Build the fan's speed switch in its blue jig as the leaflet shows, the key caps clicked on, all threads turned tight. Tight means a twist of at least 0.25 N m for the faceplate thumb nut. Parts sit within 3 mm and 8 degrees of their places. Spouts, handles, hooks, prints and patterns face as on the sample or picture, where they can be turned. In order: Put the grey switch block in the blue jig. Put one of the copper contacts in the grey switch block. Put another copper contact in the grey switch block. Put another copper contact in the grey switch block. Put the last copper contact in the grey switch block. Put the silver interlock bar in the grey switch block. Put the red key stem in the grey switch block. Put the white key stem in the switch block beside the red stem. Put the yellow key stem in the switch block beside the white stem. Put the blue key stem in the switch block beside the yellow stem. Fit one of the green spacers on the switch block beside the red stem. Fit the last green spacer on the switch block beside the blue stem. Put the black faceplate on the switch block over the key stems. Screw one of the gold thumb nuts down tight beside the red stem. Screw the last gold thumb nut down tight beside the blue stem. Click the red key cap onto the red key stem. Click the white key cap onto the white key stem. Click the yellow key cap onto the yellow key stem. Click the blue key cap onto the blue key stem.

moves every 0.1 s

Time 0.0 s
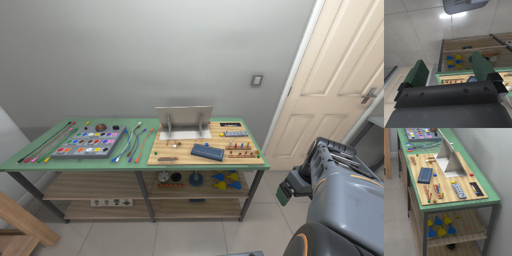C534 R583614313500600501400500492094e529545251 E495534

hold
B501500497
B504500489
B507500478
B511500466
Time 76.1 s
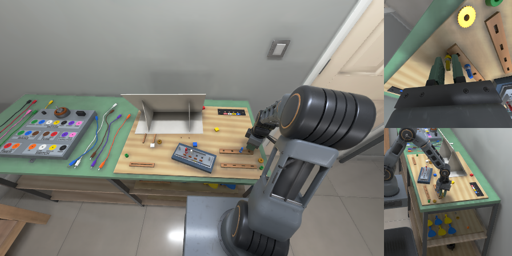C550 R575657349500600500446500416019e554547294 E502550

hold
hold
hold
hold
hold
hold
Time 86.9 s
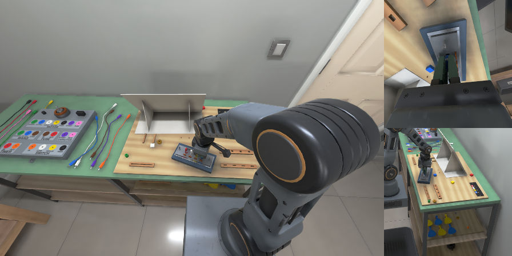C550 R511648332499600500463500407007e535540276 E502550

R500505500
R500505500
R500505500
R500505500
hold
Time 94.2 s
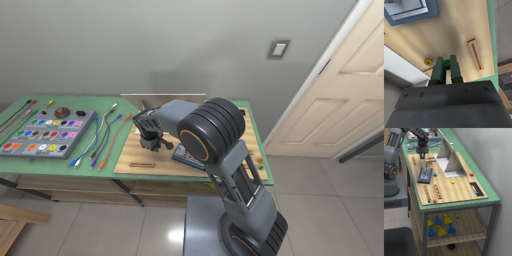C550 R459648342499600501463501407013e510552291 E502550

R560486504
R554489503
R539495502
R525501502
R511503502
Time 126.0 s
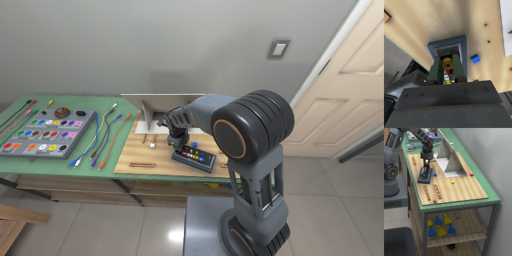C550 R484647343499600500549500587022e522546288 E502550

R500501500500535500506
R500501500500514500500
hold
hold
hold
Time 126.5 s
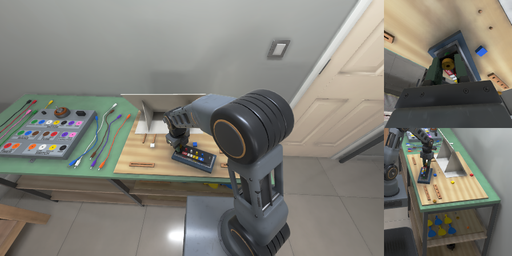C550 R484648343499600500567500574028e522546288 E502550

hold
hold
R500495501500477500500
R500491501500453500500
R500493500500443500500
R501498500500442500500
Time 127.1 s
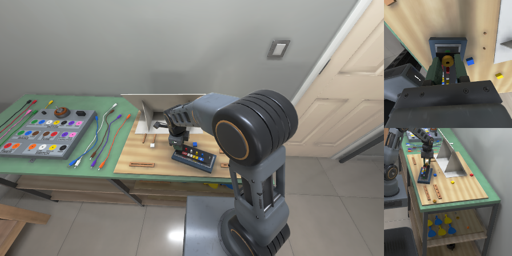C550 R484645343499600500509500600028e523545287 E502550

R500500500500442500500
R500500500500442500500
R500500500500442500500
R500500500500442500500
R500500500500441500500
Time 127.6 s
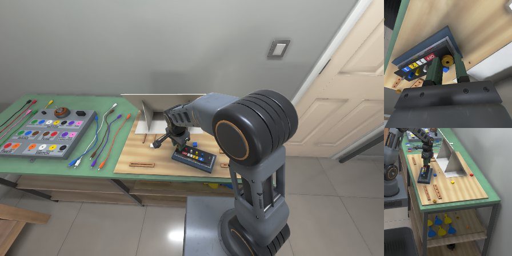C550 R484645343499600501418499557028e523545287 E502550

R500500500500442500500
R500500500500442500500
R500500500500442500500
R500500500500442500500
R500500500500442500500
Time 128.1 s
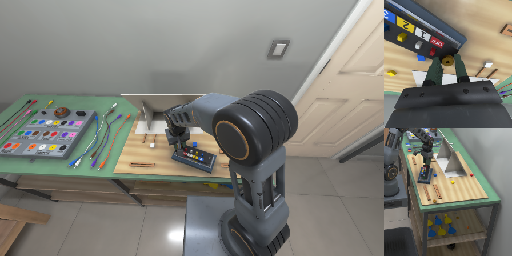C550 R484645343499600501410500456028e523545287 E502550

R501500500500442500500
R501500500500441500500
R500500500500442500500
R500500500500442500500
R500500500500442500500
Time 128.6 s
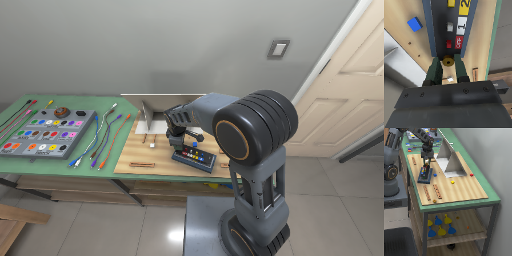C550 R484645343499600501494500400028e523545287 E502550

R500500500500442500500
R500500500500442500500
R500500500500442500500
R500500500500441500500
R500500500500442500500
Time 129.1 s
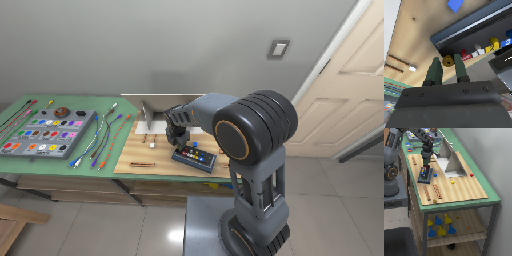C550 R484645343499600500584501446028e523545287 E502550

R500504500500442500500
R500507500500446500472
R500506500500465500500
hold
hold
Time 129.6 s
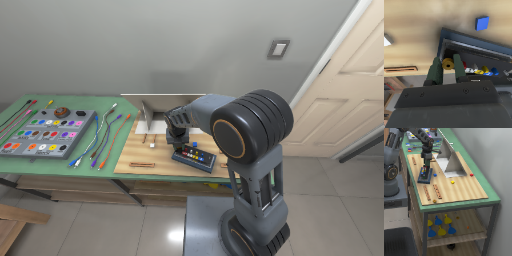C550 R484647343499600500600500506024e522546288 E502550

R500499500500500500500
hold
hold
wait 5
R500499500500523500500
R500499500500547500500
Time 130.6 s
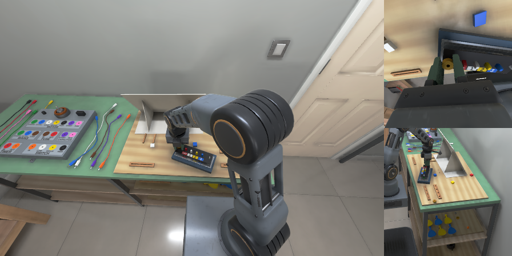C550 R484647343499600500599501484023e522546288 E502550

R501499500500558500500
R500499500500558500500
R500499500500558500500
R500500500500558500500
R500500500500558500500
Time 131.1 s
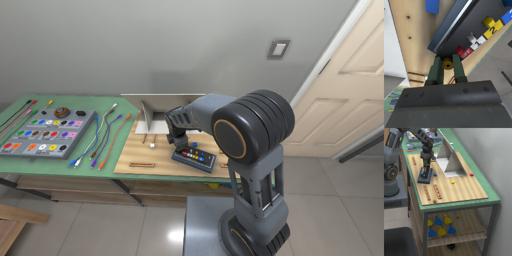C550 R484647343499600501534501406023e522546288 E502550

R500500500500558500500
R500500500500558499500
R500499500500558499500
R500499500500558500500
R500499500500558500500
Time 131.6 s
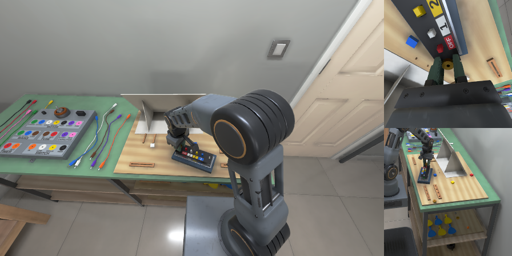C550 R484647343499600501436500424023e522546288 E502550

R500499500500559500500
R500500500500559500500
R500500500500558500500
R500500500500558499500
R500499500500558499500
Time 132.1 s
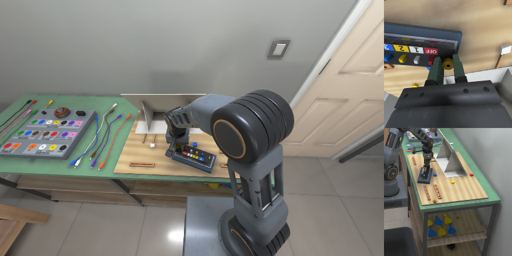C550 R484647343499600501402499519023e522546288 E502550

R500499500500558500500
R501499500500559500500
R501499500500558500500
R500499500500558499500
R500500500499558499500
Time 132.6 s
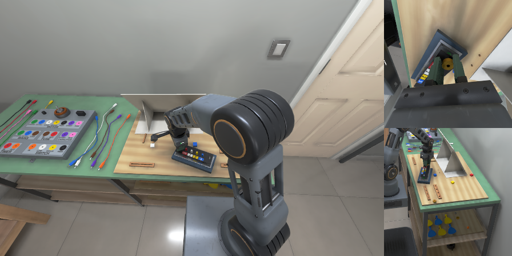C550 R484647343499600501468499595023e522546288 E502550

R500500500500558500500
R501499500500558500500
R501499500500558499500
R500500500500554500510
R500500500500535500506
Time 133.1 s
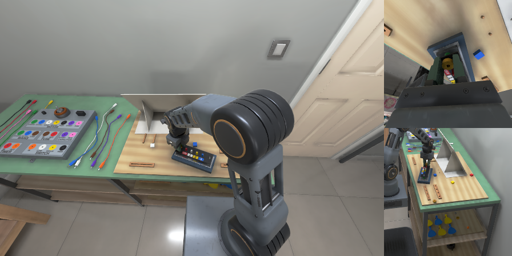C550 R484647343499600501563500578023e522546288 E502550

R500499500499514500500
hold
hold
hold
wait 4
R500501499
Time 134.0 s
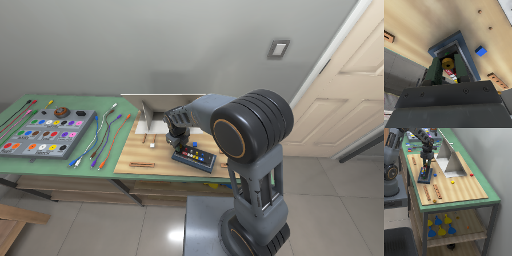C550 R484647343499600500567501575029e522546288 E502550

hold
hold
hold
R501496501500477500500
R501492501500453500500
R500493500501443500500
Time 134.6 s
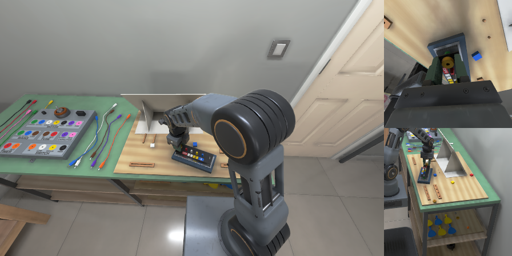C550 R484646343499600500539501592029e523546287 E502550

R500497500500442500500
R500500500500442500500
R500500501500442500500
R500500500500442500500
R500500500500442500500
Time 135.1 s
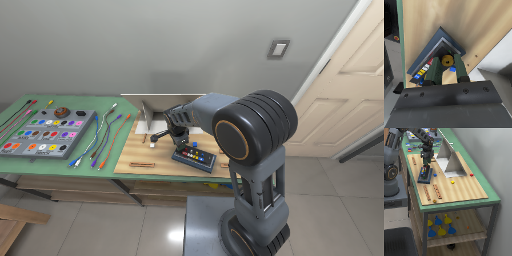C550 R484645343500600501439499580029e523545287 E502550

R500501500499442500500
R500500500499441500500
R500500500500441501500
R501500500500442501500
R501500500500442500500
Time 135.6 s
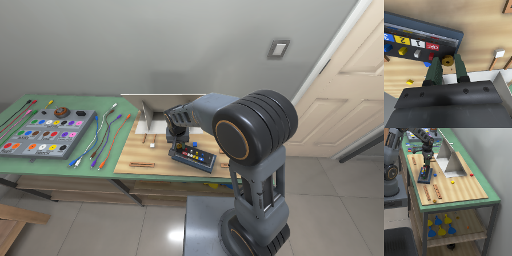C550 R484645343499600500401499486029e523545287 E502550

R500500500500442500500
R499500500500442500500
R500500500500442500500
R500500500500442500500
R500500500500442500500
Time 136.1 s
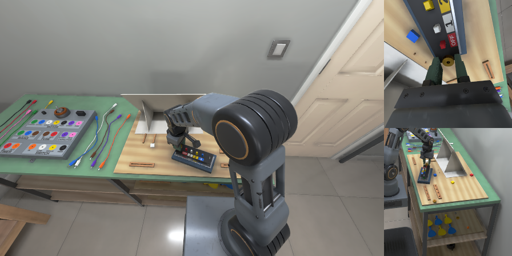C550 R484645343499600500464500407029e523545287 E502550

R500500500500442500500
R500500500500442500500
R500500500500442500500
R500500500500442500500
R500500500500442501500
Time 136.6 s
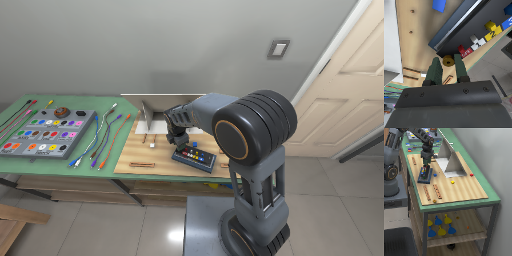C550 R484645343499600500563501423029e523545287 E502550

R500500500500442501500
R501504500500442500500
R501507500500446500471
R500506500500465500500
R500502500500486500500
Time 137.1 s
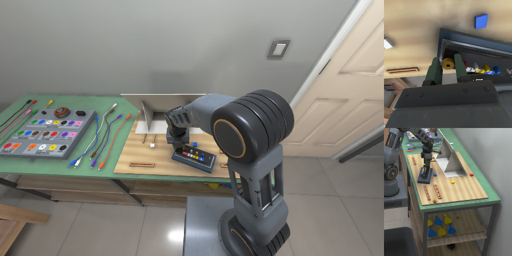C550 R484647343499600500600501504029e522546288 E502550

hold
hold
hold
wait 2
R500500500500524500500
R500500500500547500500
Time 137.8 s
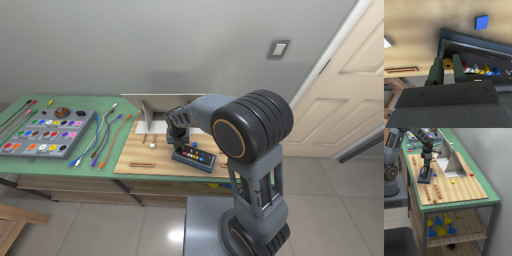C550 R484648343499600500600501494023e522546288 E502550

R500500500500557500500
R500500500500558500500
R500500500500559500500
R499500500500558500500
R499500500500558499500
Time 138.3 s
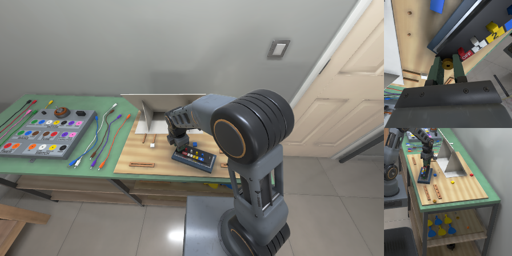C550 R484648343499600501544501410023e522546288 E502550

R499500500500558499500
R500500500500558500500
R500500500500558500500
R500500500500558500500
R500500500500558500500
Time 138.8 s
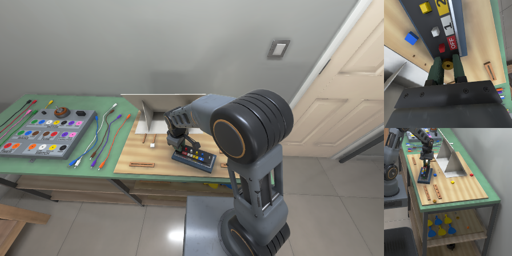C550 R484648343499600501444500417023e522546288 E502550

R500500500500558500500
R500500500500558500500
R500500501500558500500
R500500501500559500500
R501500500500558500500
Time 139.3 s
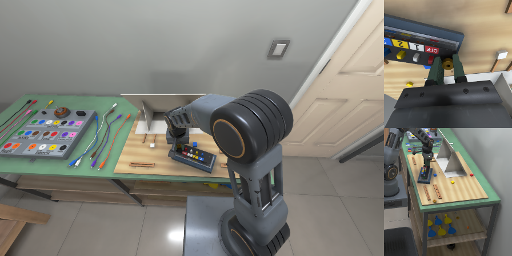C550 R484648343499600500400499508023e522546288 E502550

R501500500500558500500
R501500500500558499500
R501500500500559499500
R501500500500558499500
R501500500500558500500
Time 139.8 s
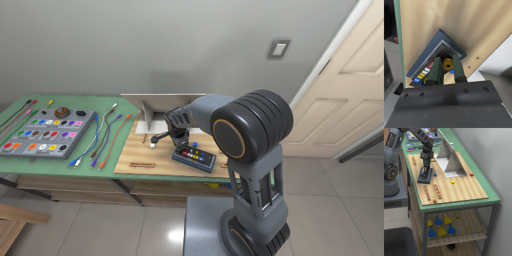C550 R484648343499600500458499591023e522546288 E502550

R501500500500558500500
R501500500500558500500
R501500500500558500500
R501500500499555500510
R500500500499535500506
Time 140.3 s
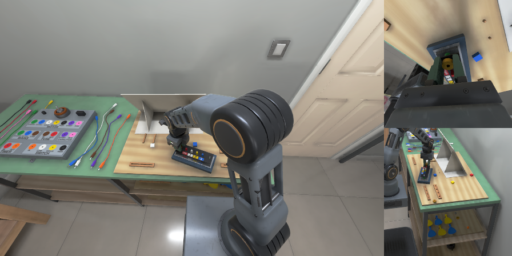C550 R484648343499600500557500582023e522546288 E502550

R500501499500513500500
hold
R500500500
hold
hold
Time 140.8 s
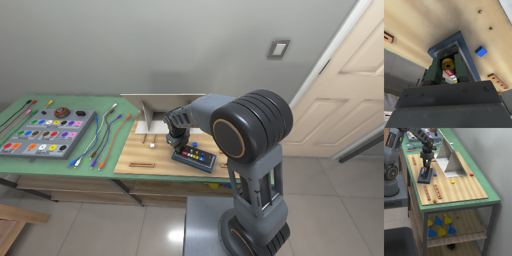C550 R484648343499600500567500575029e522546288 E502550

hold
hold
hold
R500495500500477500500
R500490500500453500500
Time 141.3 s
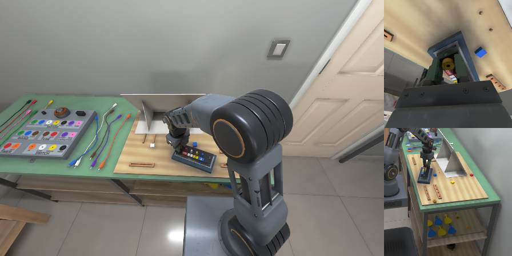C550 R484647343499600500557500582029e522546288 E502550

R500492499500442500500
R501497499500442500500
R500500500500442500500
R500500500500442500500
R500500500500442500500
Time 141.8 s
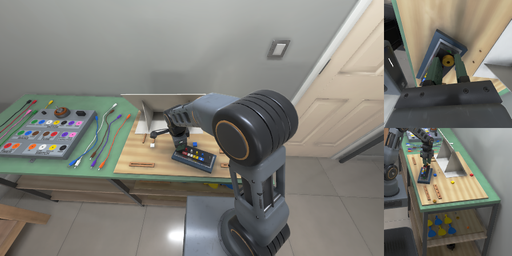C550 R484645343499600500457499590029e523545287 E502550

R500500500500442500500
R500500500500442500500
R500500500500442500500
R500500500500442500500
R500500500500442500500
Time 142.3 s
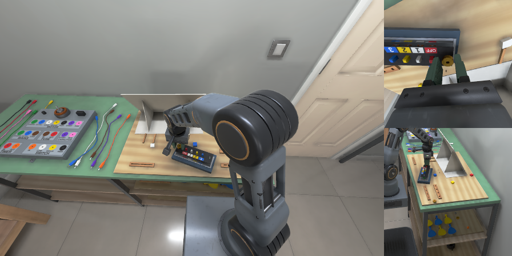C550 R484645343499600501400499507029e523545287 E502550

R500500500499442500500
R500500500499442500500
R501500500500442500500
R501500500500442500500
R500500500500442500500
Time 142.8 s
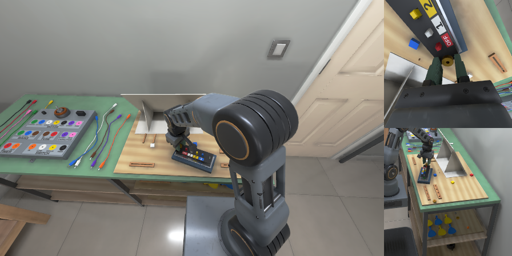C550 R484645343500600500445500417029e523545287 E502550

R500500501500442501500
R500500500500441501500
R500500500500442500500
R500500500500442500500
R500500500500442500500
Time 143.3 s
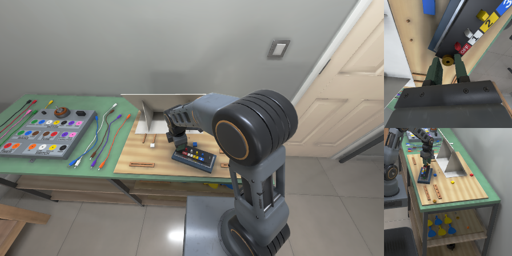C550 R484645343499600500546500411029e523545287 E502550

R500500500500442500500
R500501500500442500500
R500505500500442500500
R500508500500445501472
R500506500500465501500
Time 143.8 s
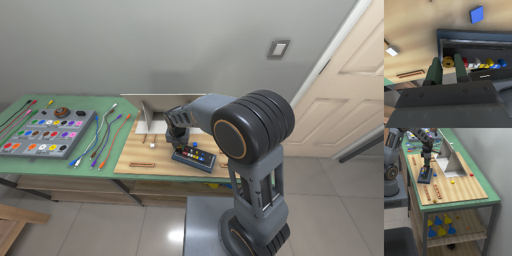C550 R484647343499600500600501494029e522546288 E502550

R501502500500487500500
hold
hold
hold
hold
hold
